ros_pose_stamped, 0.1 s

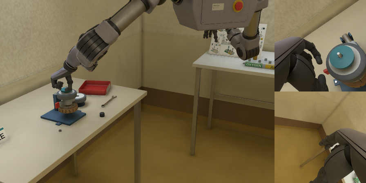R 522 -339 324, 0 0 -100, 100 0 0, 96, tips 15 -12 123, 26 105 124, 5 106 125, -16 106 122, -40 102 103. L 336 589 173, 0 1 -100, -61 -79 -1, 12, tips 15 -27 109, 23 -66 110, 5 -43 74, -11 -40 66, -27 -38 59. Base. Camera -1124 726 737, 88 -31 -37, -34 -94 0
right_pose: {position: {x: 0.5219, y: -0.3385, z: 0.3244}, orientation: {x: -0.707, y: -0.707, z: 0.000, w: 0.000}}
right_gripper: {position: 0.0960}
right_thumb: {thumb_x: 0.0150, thumb_y: -0.0120, thumb_z: 0.1231}
right_index: {index_x: 0.0259, index_y: 0.1054, index_z: 0.1244}
right_middle: {middle_x: 0.0050, middle_y: 0.1063, middle_z: 0.1253}
right_ring: {ring_x: -0.0161, ring_y: 0.1062, ring_z: 0.1217}
right_little: {little_x: -0.0397, little_y: 0.1020, little_z: 0.1032}
left_pose: {position: {x: 0.3363, y: 0.5888, z: 0.1729}, orientation: {x: -0.947, y: 0.322, z: 0.000, w: 0.003}}
left_gripper: {position: 0.0119}
left_thumb: {thumb_x: 0.0154, thumb_y: -0.0274, thumb_z: 0.1088}
left_index: {index_x: 0.0226, index_y: -0.0656, index_z: 0.1100}
left_middle: {middle_x: 0.0050, middle_y: -0.0430, middle_z: 0.0741}
left_ring: {ring_x: -0.0113, ring_y: -0.0400, ring_z: 0.0658}
left_little: {little_x: -0.0271, little_y: -0.0378, little_z: 0.0590}
base: {forward: 0.0000, left: 0.0000, turn_left: 0.000}

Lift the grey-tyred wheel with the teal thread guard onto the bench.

right_pose: {position: {x: 0.5221, y: -0.3389, z: 0.3247}, orientation: {x: -0.707, y: -0.707, z: 0.000, w: 0.000}}
left_pose: {position: {x: 0.3726, y: 0.5710, z: 0.2009}, orientation: {x: -0.936, y: 0.351, z: 0.000, w: 0.003}}
left_gripper: {position: 0.0122}
left_thumb: {thumb_x: 0.0153, thumb_y: -0.0273, thumb_z: 0.1088}
left_index: {index_x: 0.0229, index_y: -0.0654, index_z: 0.1101}
left_middle: {middle_x: 0.0050, middle_y: -0.0430, middle_z: 0.0742}
left_ring: {ring_x: -0.0114, ring_y: -0.0400, ring_z: 0.0659}
left_little: {little_x: -0.0274, little_y: -0.0378, little_z: 0.0591}
base: {forward: -0.0001, left: -0.0001, turn_left: 0.000}
